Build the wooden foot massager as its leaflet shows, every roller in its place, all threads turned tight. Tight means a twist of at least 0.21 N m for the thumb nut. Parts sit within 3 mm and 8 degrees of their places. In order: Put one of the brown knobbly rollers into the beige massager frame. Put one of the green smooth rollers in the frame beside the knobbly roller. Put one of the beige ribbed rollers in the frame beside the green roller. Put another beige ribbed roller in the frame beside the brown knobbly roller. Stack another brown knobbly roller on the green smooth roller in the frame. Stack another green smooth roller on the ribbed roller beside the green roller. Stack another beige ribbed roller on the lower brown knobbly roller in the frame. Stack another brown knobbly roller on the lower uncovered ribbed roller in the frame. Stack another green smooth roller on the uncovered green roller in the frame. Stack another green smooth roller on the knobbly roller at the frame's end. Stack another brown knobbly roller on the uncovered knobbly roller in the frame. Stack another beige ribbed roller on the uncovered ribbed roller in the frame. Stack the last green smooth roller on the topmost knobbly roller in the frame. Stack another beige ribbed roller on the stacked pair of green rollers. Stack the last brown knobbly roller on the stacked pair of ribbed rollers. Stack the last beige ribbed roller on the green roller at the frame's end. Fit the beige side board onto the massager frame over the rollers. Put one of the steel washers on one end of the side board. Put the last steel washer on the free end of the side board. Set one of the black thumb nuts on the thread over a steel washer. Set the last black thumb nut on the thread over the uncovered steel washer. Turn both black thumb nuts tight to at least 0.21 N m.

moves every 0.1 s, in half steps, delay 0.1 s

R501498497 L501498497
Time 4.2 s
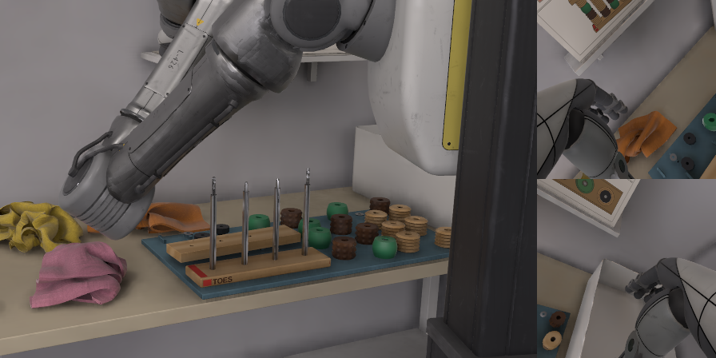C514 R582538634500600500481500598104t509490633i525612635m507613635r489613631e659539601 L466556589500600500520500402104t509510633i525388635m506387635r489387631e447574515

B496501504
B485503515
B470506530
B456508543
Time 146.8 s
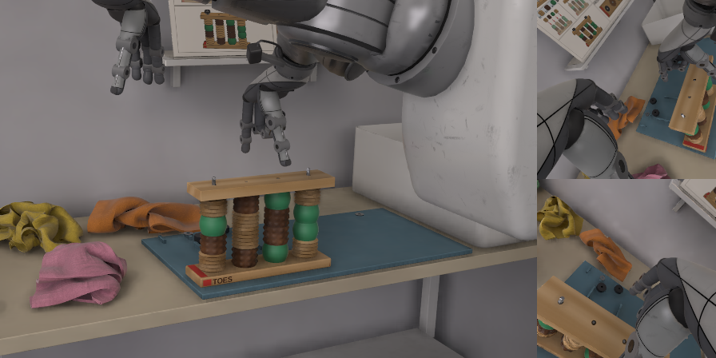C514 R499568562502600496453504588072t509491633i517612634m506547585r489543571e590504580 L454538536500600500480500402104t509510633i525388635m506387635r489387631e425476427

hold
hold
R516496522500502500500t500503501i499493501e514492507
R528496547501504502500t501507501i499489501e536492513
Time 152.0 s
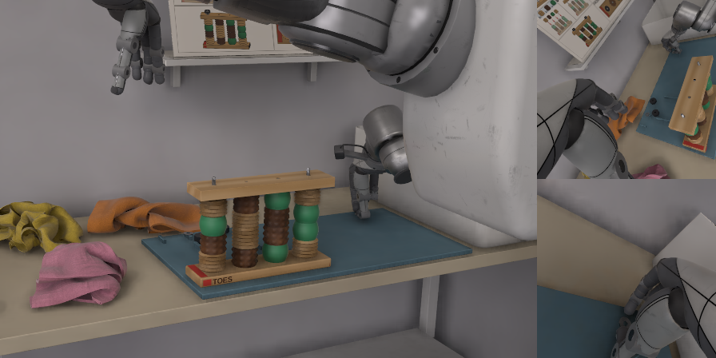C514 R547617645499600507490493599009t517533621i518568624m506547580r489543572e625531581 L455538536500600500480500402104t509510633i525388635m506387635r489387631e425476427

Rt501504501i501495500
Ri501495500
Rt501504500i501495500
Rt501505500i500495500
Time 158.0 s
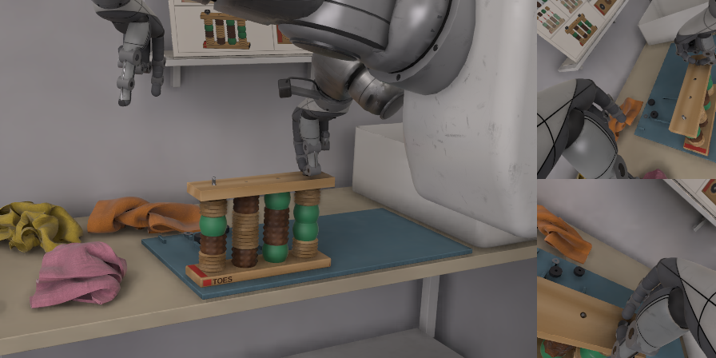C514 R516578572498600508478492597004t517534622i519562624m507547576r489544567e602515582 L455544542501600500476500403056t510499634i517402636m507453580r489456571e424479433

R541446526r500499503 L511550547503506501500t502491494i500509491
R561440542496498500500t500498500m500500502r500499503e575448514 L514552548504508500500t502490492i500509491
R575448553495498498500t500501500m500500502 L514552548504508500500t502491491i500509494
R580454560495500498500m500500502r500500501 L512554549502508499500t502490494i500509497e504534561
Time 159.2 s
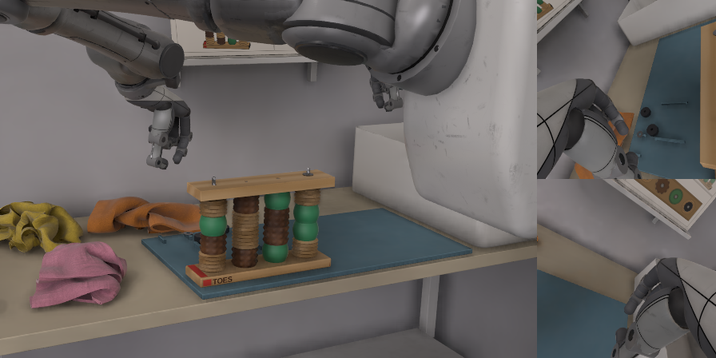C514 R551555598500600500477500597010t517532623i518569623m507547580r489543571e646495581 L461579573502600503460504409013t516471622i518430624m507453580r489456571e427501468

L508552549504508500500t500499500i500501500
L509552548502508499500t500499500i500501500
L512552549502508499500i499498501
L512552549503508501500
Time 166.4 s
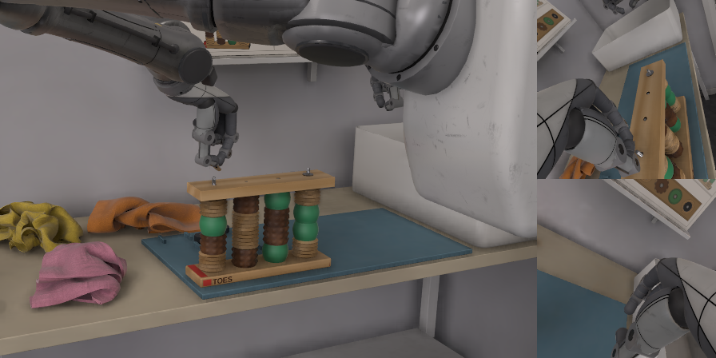C514 R551555598500600500477500597010t517532623i518569623m507547580r489543571e646494581 L481571552504600507447508415000t519456622i520444624m507453575r489455566e423499454

L504500498500486500500t500499500i500501499
L505500502500474500500t500501500i500499500
Re498502501 L509502505500466500500e500534506
L509502505500462500500t500502500i500499500
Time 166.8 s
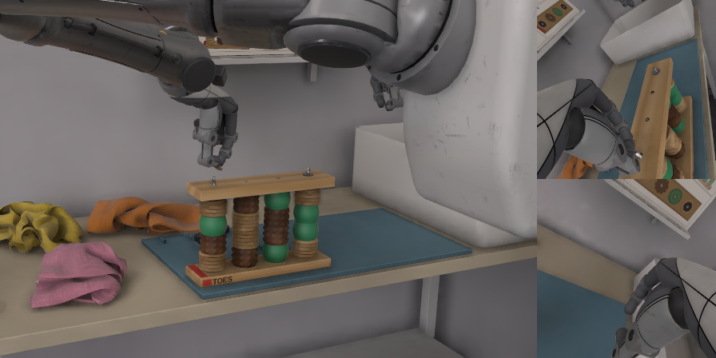C514 R551555598500600500477500597010t517532623i518569623m507547580r489543571e646494581 L481571553503600507458507409000t519457622i520443624m507453575r489455566e423502453

L509502505500462500500t499505500i499494500m500500502r500501502
L509500505500462500500t499508501i499491500r500501503
L507502506500460500500t498510501i498490500m500501503r500501504
L509502505500460500500t499506500m500500502
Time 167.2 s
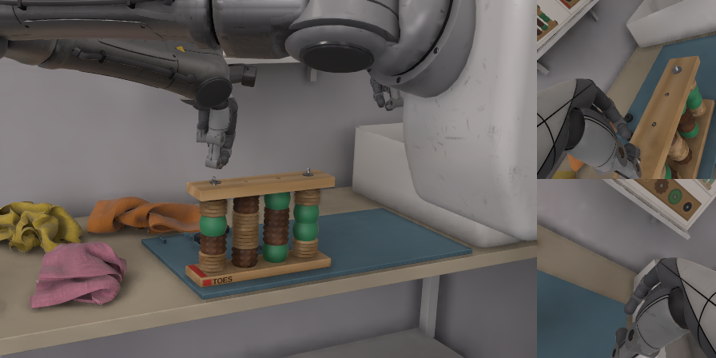C514 R551555598500600500477500597010t517532623i518569623m507547580r489543571e646494581 L483572554501600507485507401003t517463622i519436624m507453577r489456569e423509455

L509502505501462502500m500500502
L509502505501464502500m500500502
L507502506501466502500
L506502504500470500500
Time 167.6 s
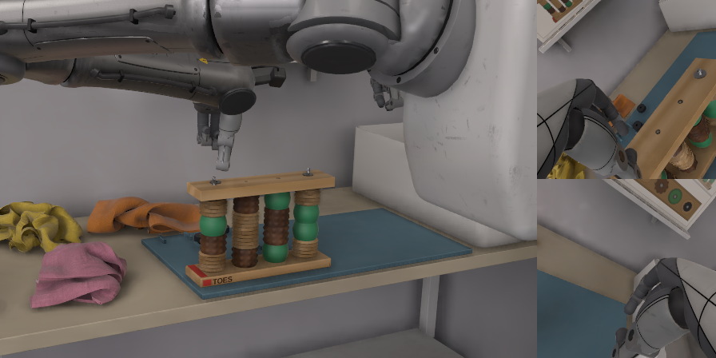C514 R551555598500600500477500597010t517532623i518569623m507547580r489543571e646494581 L484573556499600507512507401009t517468622i518431624m507453579r489457571e425516461

L504500500500482500500
hold
hold
hold
L497518493
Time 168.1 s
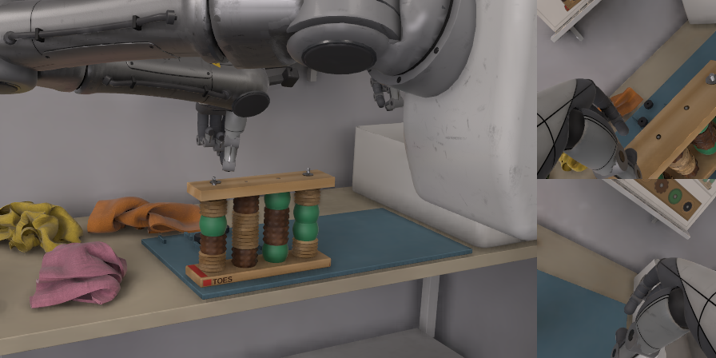C514 R551555598500600500477500597010t517532623i518569623m507547580r489543571e646494581 L484573556499600507523507403009t517468622i518431624m507454580r489457571e427519465

L495534489501502502500
L495534489
L498520494
hold
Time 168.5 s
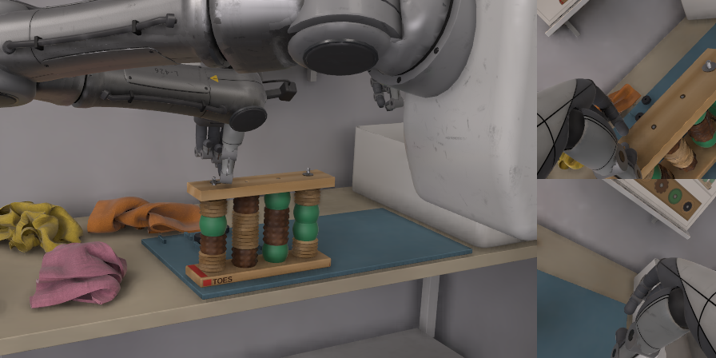C514 R551555598500600500477500597010t517532623i518569623m507547580r489543571e646494581 L484578555498600507522508403009t517468622i518431624m507454580r489457571e427523463

Lt500500501
hold
hold
Lt500498501i500504500
Lt501497501i501505500
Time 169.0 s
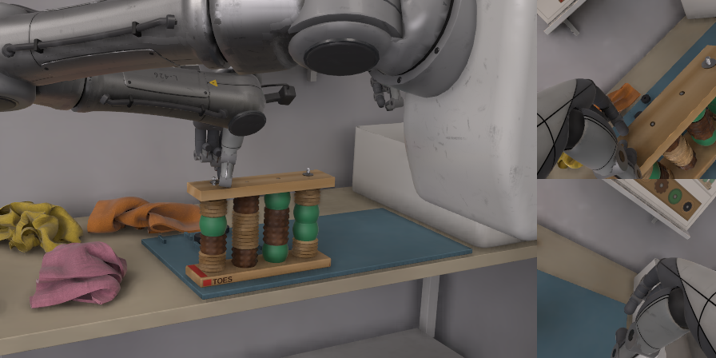C514 R551555598500600500477500597010t517532623i518569623m507547580r489543571e646494581 L483579555498600507522508403009t517467621i518431624m507454580r489457571e427523462

Lt501496501i501505500
Lt501496501i501505500
Lt500496501i500505500
Lt500496500i500505500
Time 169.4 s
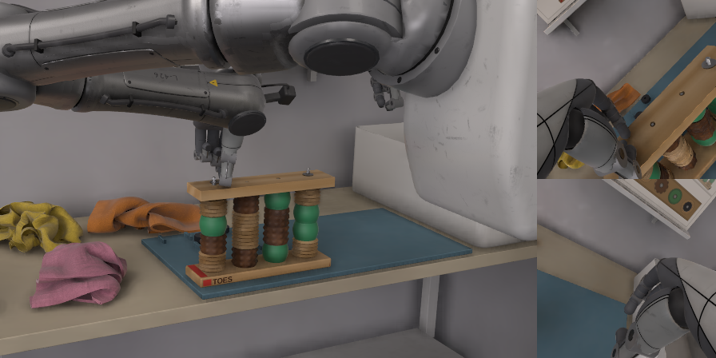C514 R551555598500600500477500597010t517532623i518569623m507547580r489543571e646494581 L483579555498600507522508403001t517463622i519437624m507454580r489457571e427523463

L501504497t501496500i501505500
Lt501495500i501505500
hold
Lt501496500i500503500
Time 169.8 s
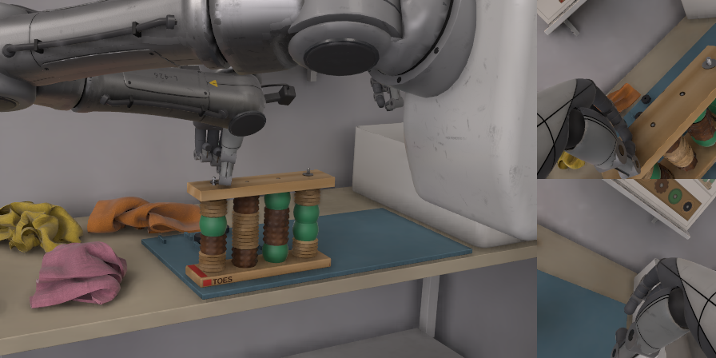C514 R551555598500600500477500597010t517532623i518569623m507547580r489543571e646494581 L483579555498600508522508403000t518458622i520443623m507454580r489457571e427523463

Lt500498499i500502499
Lt500498499i500503499m500499498r500500498
L501500497m500500497r500500497
L501492497m500500497e500486504
L501484497m500500497r500499498
L501476497
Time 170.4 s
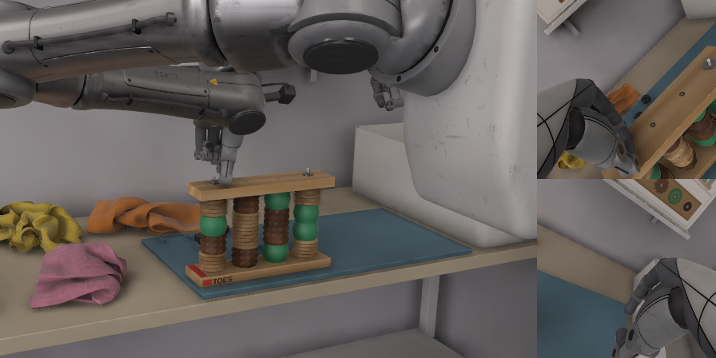C514 R551555598500600500477500597010t517532623i518569623m507547580r489543571e646494581 L483578555498600507522508403000t518457622i520444624m507453577r489457568e427522463

L498470494r500499499
L492460491
L488466488
L487486486
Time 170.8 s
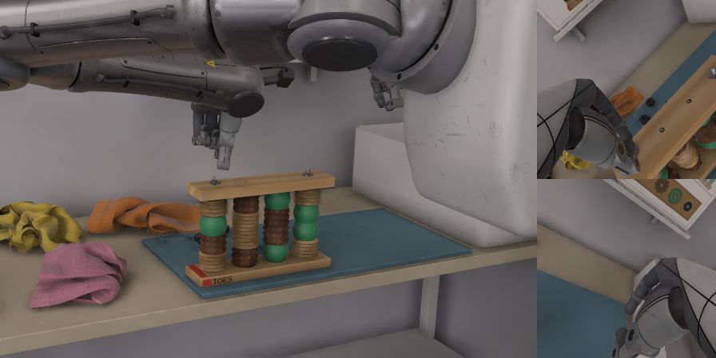C514 R551555598500600500477500597010t517532623i518569623m507547580r489543571e646493581 L482572554498600507522508403000t518457622i520444624m507453575r489455567e426518462

L491500489
L495502493
hold
hold
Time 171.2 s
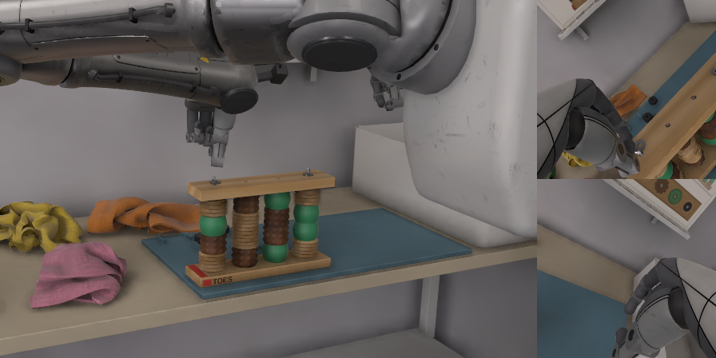C514 R551555598500600500477500597010t517532623i518569623m507547580r489543571e646493581 L480571552498600507522508403000t518457622i520444624m507453575r489455567e425516459

hold
L502500499500486500500t500499499i500501499
L503502501500472500500t499504500i499495500m499500502r500501502
L503502503500464500500t499509500i499490500r500501504
L504502505500462500500t498510500i498489500m500500502r500501504e516514543
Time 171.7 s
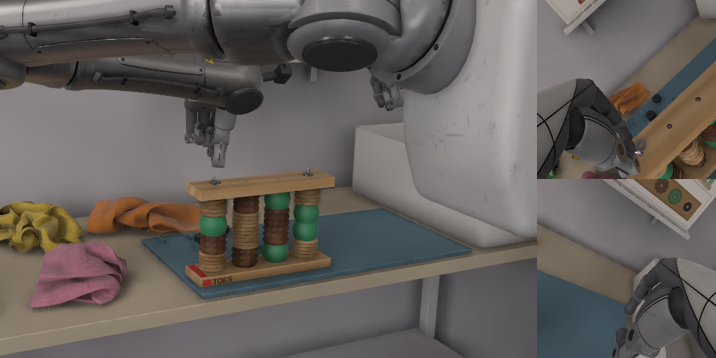C514 R551555598500600500477500597010t517532623i518569623m507547580r489543571e646493581 L480572552498600507531507405000t518458622i519443623m507453576r489456567e426518461

L504502505500462500500i499492500m500500502
L502502504498462501500m500500502
L502500504498460501500m500500502
L502502504501460502500m500500502
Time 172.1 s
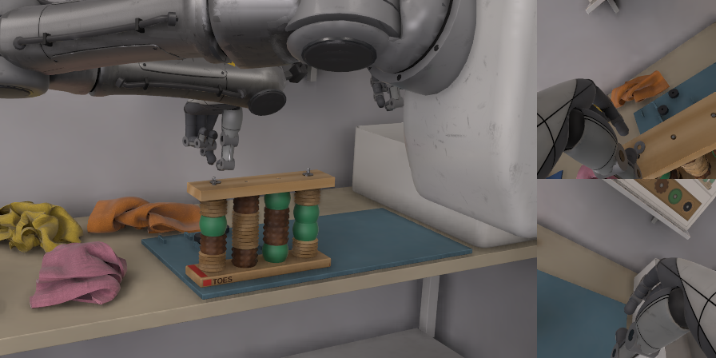C514 R551555598500600500477500597010t517532623i518569623m507547580r489543571e646493581 L481572554497600506556507417009t517467622i518431623m507453578r489457571e430521470

L503502503501462502500
L503502503498462501500e525512544
L503500503498466501500e522496543
L503500503501472502500e518484538
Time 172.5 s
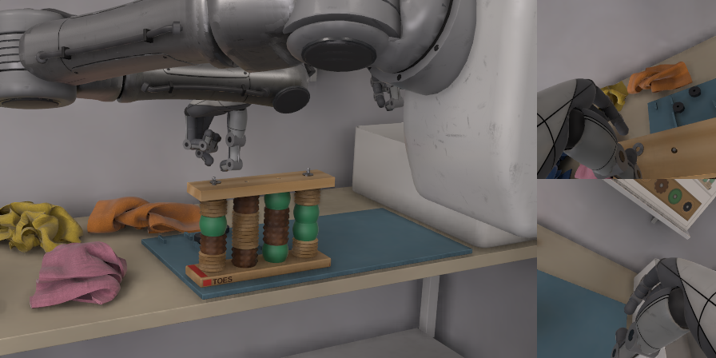C514 R551555598500600500477500597010t517532623i518569623m507547580r489543571e646493581 L481573554495600504577507436010t517468622i518431623m507453580r489457571e435525478

L500500500501482502500
hold
hold
hold
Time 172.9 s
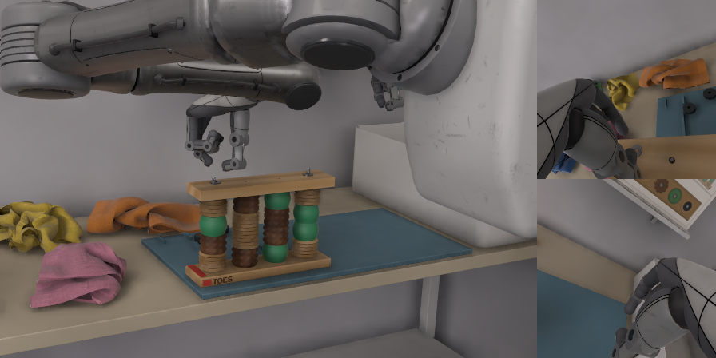C514 R551555598500600500477500597010t517532623i518569623m507547580r489543571e646493581 L481573555494600504585507447010t517468622i518431623m507453580r489457571e437523483

hold
hold
L499500498
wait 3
L501514497e500488504
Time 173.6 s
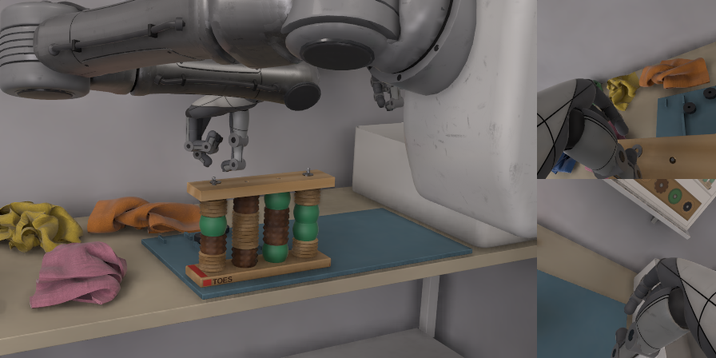C514 R551555598500600500477500597010t517532623i518569623m507547580r489543571e646493581 L481574555494600504585507447010t517468622i518431623m507453580r489457571e437523483

L501530497e500484506
L499528498e499490503
L499518498e501498502
Le500502500
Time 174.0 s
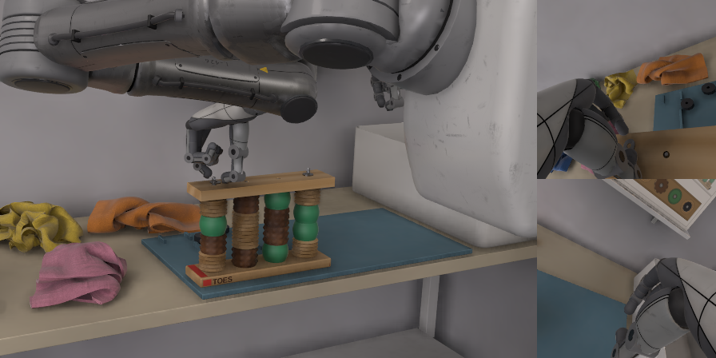C514 R551555598500600500477500597010t517532623i518569623m507547580r489543571e646493581 L481579555494600504585507447010t517468622i518431623m507453580r489457571e437521484

L501502497
Lt500500501
hold
hold
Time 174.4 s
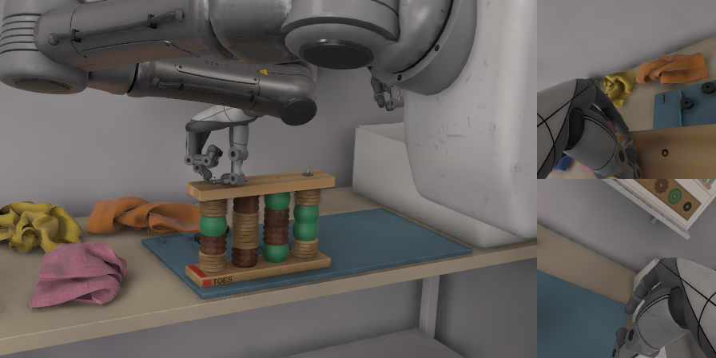C514 R551555598500600500477500597010t517532623i518569623m507547580r489543571e646493581 L481579555494600504585507447008t517467621i518431623m507453580r489457571e437521484

Li500501500
Lt500497501i500505500
hold
Lt501497501i501505500
Lt501496500i501505500
Lt501496500i501505500
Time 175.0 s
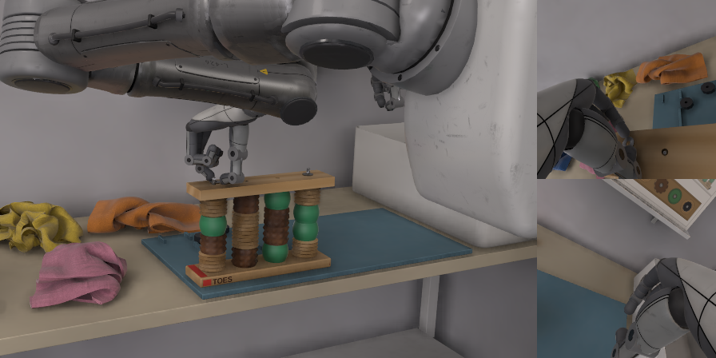C514 R551555598500600500477500597010t517532623i518569623m507547580r489543571e646493581 L481579555494600504585507447004t517464622i519435624m507453580r489457571e437521484

Lt500500501i500501499
Lt500499500i500502499m500500498r500500498
Lm500500497r500500497
L499494498t500498500i500503499m500500497
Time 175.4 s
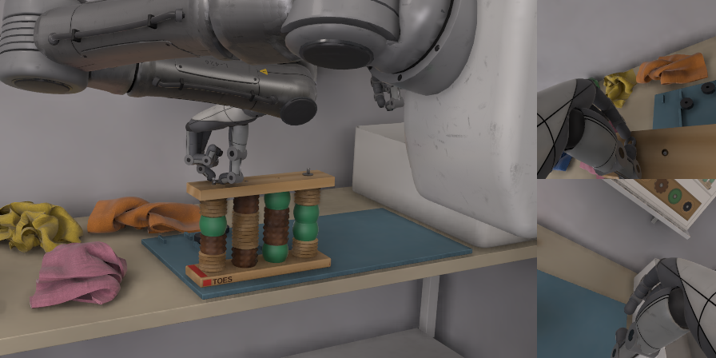C514 R551555598500600500477500597010t517532623i518569623m507547580r489543571e646493581 L481579555494600504585507447002t517463622i519437624m507453580r489457571e437521484

L499486498m500500497r500499498
L501480497
L500474496
L501466491e494466500
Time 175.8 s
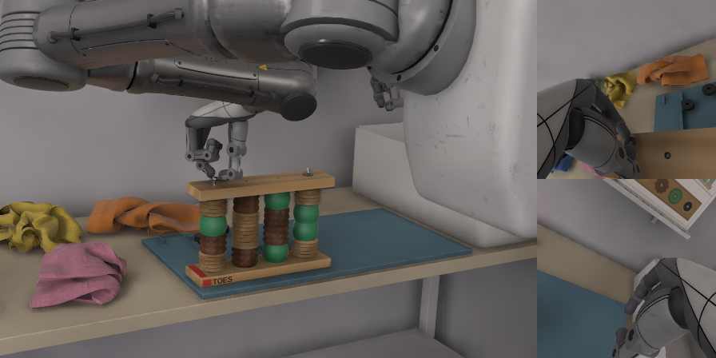C514 R551555598500600500477500597010t517532623i518569623m507547580r489543571e646493581 L481577555494600504585507447002t517463623i519437624m507453576r489456568e437520484

L499462487e492444501
L497476484
L496494486
L498504490
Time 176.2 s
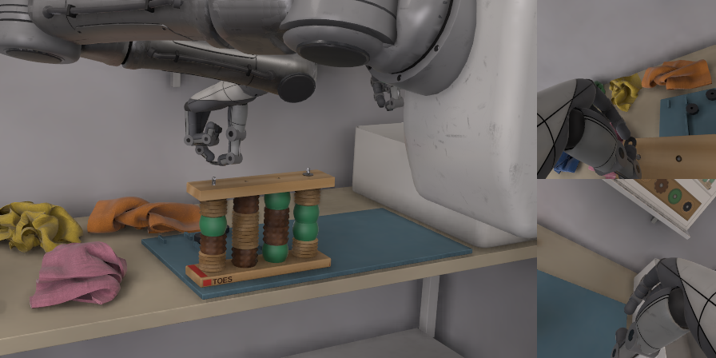C514 R551555598500600500477500597010t517532623i518569623m507547580r489543571e646493581 L480571553494600504585508447002t517463623i519437624m507453576r489456567e435512484

hold
hold
L501498497
L501500497
L500508496
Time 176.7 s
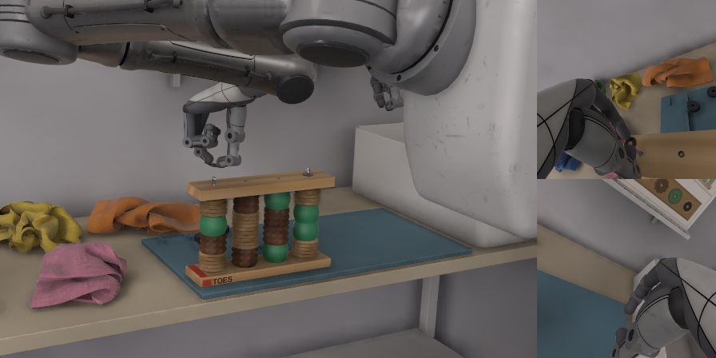C514 R551555598500600500477500597010t517532623i518569623m507547580r489543571e646493581 L480571552494600504585507447002t517463623i519437624m507453576r489456567e435513483

L500518494t500497498m500500499r500500499
L500518494
L500516496
L501514497
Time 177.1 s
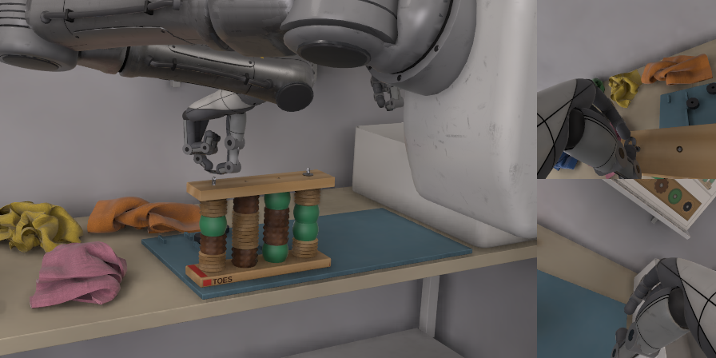C514 R551555598500600500477500597010t517532623i518569623m507547580r489543571e646493581 L480574552494600504585507447002t517463622i519437624m507453575r489456567e435515482

L501512497
L501506497
hold
hold
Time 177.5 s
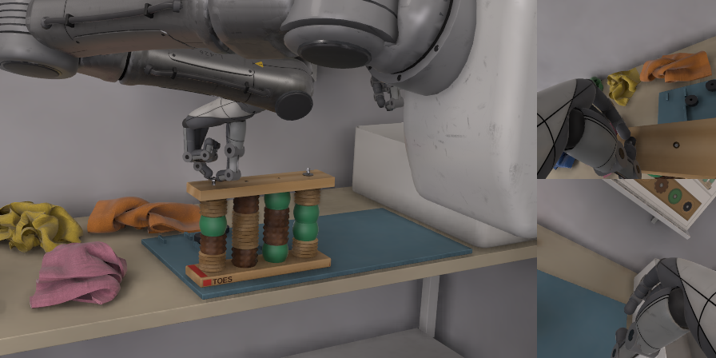C514 R551555598500600500477500597010t517532623i518569623m507547580r489543571e646493581 L480577552494600504585507447002t517463622i519437624m507453575r489456567e435517482

hold
Rt499497503i500504504m500500505
Rt497486510i500518511m499504523
Rt494470512i502532512m498528546
Rt494466506i506532506m499551545
Rt496473500i506522500m501558527
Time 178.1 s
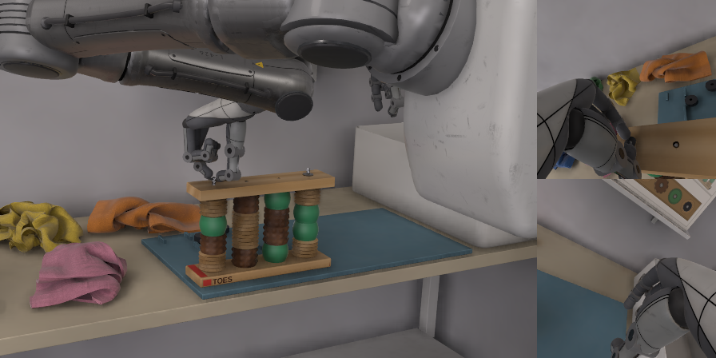C514 R551555598500600500477500597038t513517633i518589635m505553608r489543571e646493581 L480577552494600504585507447002t517463622i519437624m507453575r489456566e435517482

Ri505511498m502535507
Rm501517501
hold
R497502497500498500500t500503500i501501499m500496500 Lt500498500i500502499
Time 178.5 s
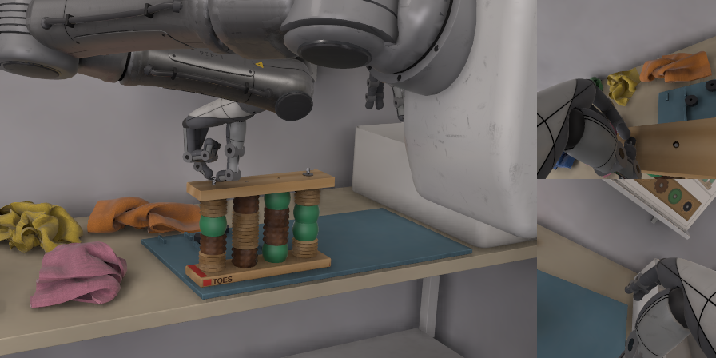C514 R551555598500600500477500597103t509491633i525610636m506609635r489543571e646493581 L480577552494600504585507447002t517463622i519437624m507453575r489456567e435517482

R477516501500488500500t501506501i501499500m500490500 L501502497t500499500i500501500
R452532505500474500500t501509500i500496499m500488500 L501506497t500501500i500499500
R435544506500466500500t502510500i500495499m500489500
R429548506500464500500t502510500i500495498m500490500 L495498498t500502500i500498500
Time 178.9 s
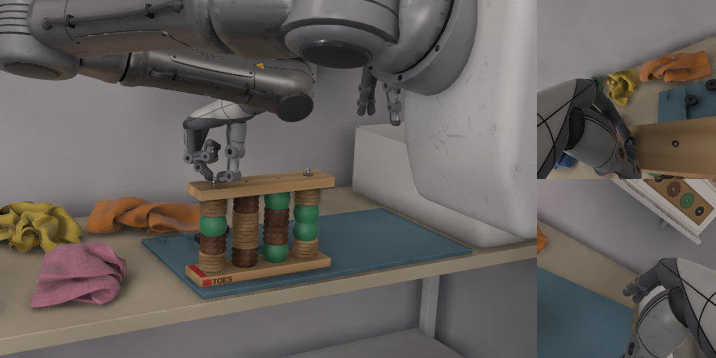C514 R546558599500600500468500595090t510497634i525605637m506602635r489543571e643496582 L480578551494600504585507447002t517463622i519437624m507453575r489456566e435517482

R427550507501462502500t502510500i500494499m500490500 L474470489499500498500t499505500i499495500m500500502r500500502e484472478
R427550507501460502500t502510500i500493500m500490500 L448446479t499504500r500501503e470450454
R428550504501460502500t502511500i500491500m500489500 L422438470498500496500t500502500m500500502r500501504e457442425
R428550504501462502500t502511500i500490500m500494500 L407448465498500494500m500500502e458452411
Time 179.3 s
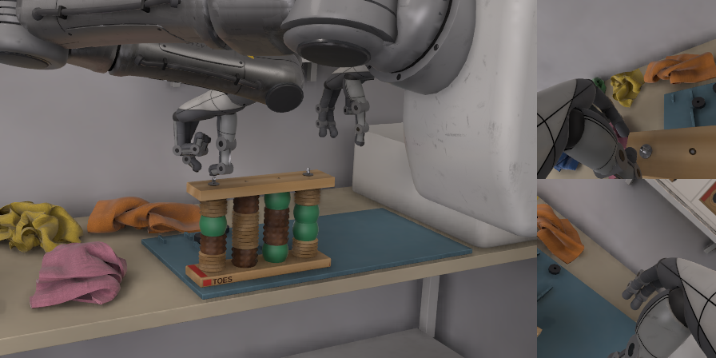C514 R531569601501600499444501583066t512510634i525596635m506589635r489543571e634503584 L475573550494600503585507447008t517467622i518432624m507453576r489456568e432512477

R426550505501462502500t502509500i500489500m500495500 L398454465m500500502e463452403
R427548507501462502500t500502500i500489500m500496500 L398456465497500497500m500500502e471454406
R428550509502460504500t500502500i500495500 L400458464497500497500m500500502e479456409
R428550509502462504500t500498500i500499500m501500500 L405458466498498496500e486456417
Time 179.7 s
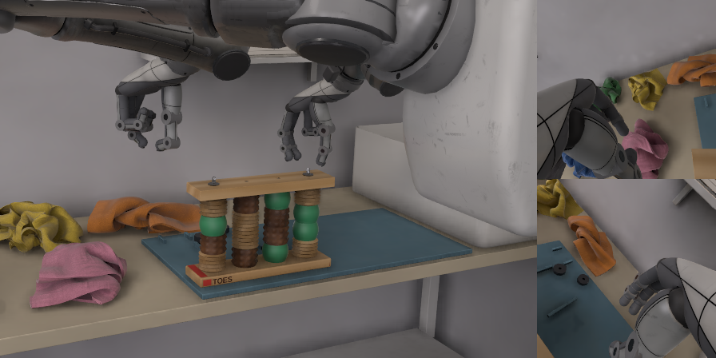C514 R516580602501600499424501565044t514521634i525583636m506580635r489543571e623509585 L455563543497600502585503447009t517468622i518431624m507453578r489457571e424502458

R428548509501462502500t500509499i500496499m500496499r500500499 L416460470498498496500e492462430
R429550506501462502500t500500501i500498500m500499500r500500501 L433468476
R430550508501462502500t500502500m500499500r500500501 L463482485
R430550508501462502500t500498500m500502500
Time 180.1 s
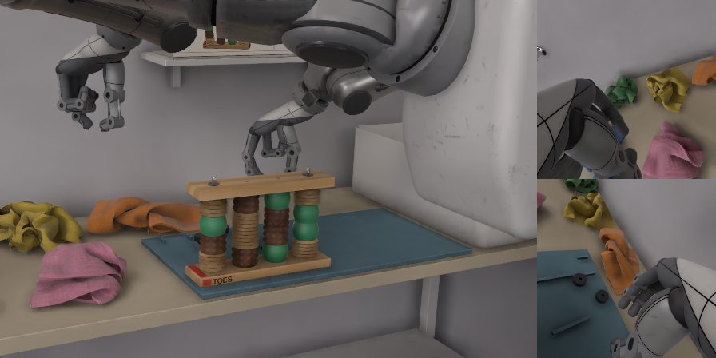C514 R501590604501600499409501541037t514524634i525578635m507577635r489543571e608513584 L437555537500600500585500448009t517468622i518431624m507453580r489457571e422494442

R429548511501462502500m500501500 L503498501
R430548510501462502500
R444546506501470502500
R460540502501478502500
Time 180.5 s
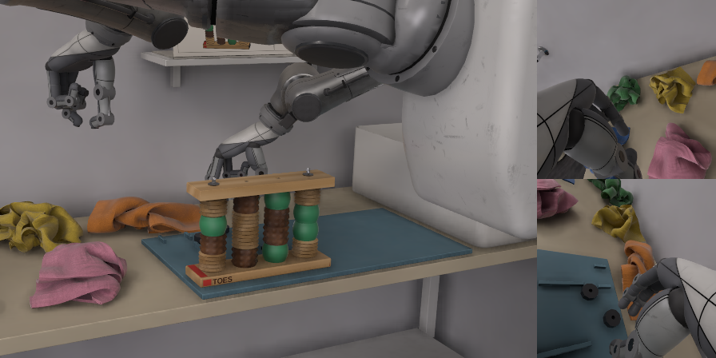C514 R486602606501600499401501515040t514523634i525579635m507578635r489543572e588517578 L435555537500600500585500448009t517468622i518431624m507453580r489457571e422493440

R482524499503488501500
L506496498
R506498498
R506498498501500502500
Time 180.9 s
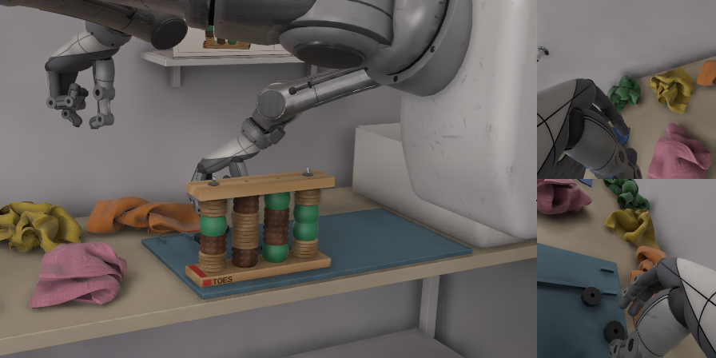C514 R480608607501600500400501504040t514523634i525579635m507578635r489543572e579524573 L435555536500600500585500448009t517468622i518431624m507453580r489457571e422493440

R504498498
hold
hold
hold
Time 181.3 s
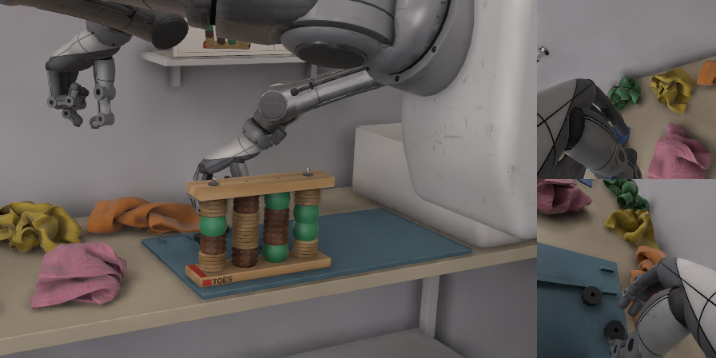C514 R480608607500600500400500504040t514523634i525579635m507578635r489543572e580524574 L435555536500600500585500448009t517468622i518431624m507453580r489457571e422493440

R506496498 L504496500
R506494498 L506496500
hold
L504498500
hold
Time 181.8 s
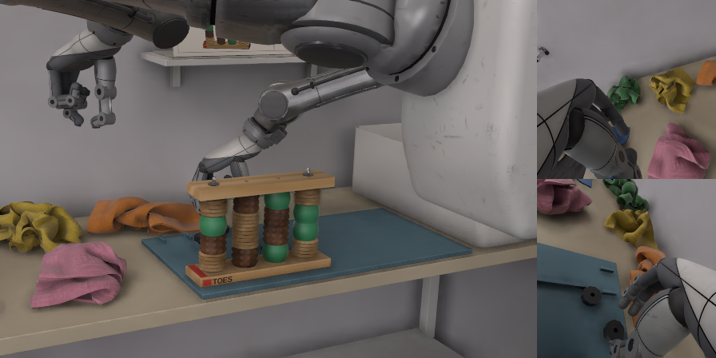C514 R480607607500600500400500504040t514523634i525579635m507578635r489543572e580524574 L436555536500600500585500448009t517468622i518431624m507453580r489457571e422493441

hold
R506514498t500503500i500496500m500497500
R506530498t501506500i500493500m500494500
R506532498t501509500i500490500m500491500
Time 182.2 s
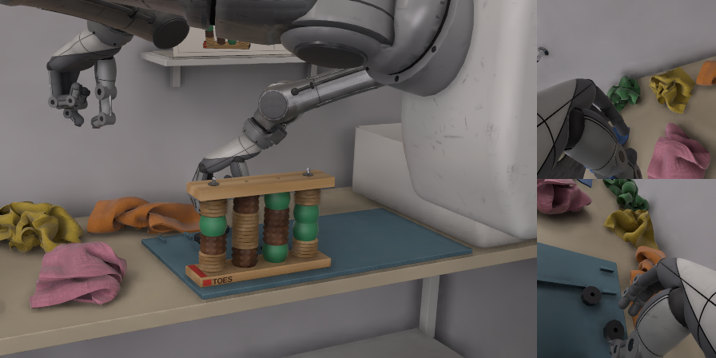C514 R480608607500600500400500504039t514523634i525578635m507578635r489543572e580525573 L436555537500600500585500448009t517468622i518431624m507453580r489457571e422493441

R504522498t502510500i500495500m500495500
Rt500503500i500495500m500495500
R505502496t500500499i500498499m500499499r500500499
Rt500506498i500496498m500496498r500500497
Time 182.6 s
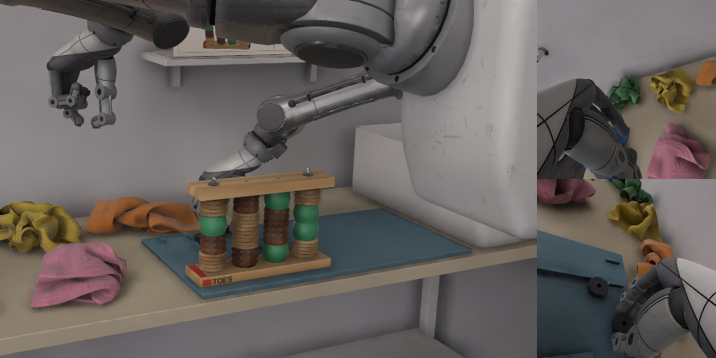C514 R480614607500600500400500504024t515530634i525570636m507571635r489543572e579529572 L436555537500600500585500448009t517468622i518431624m507453580r489457571e422493441

Rt501512496i499495498m500494497
R504498498t501513497m500494498r500500497
R505492496500498500500t501512497i499495499r500500497
R514468487500490500500t500512497r500500497e509478511
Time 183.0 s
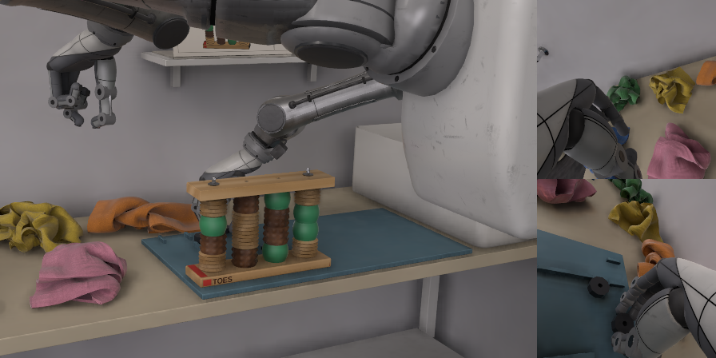C514 R480614607500600500400500504022t515531633i525568635m507570634r489543569e579529572 L436555537500600500585500448009t517468622i518431624m507453580r489457571e422493441

R526440478500478500500t500511497r500500497
R540426466500468500500t500511497r500500497
R549426456500462500500t500511497r500501497
R551428452498460501500t500511497r500501497
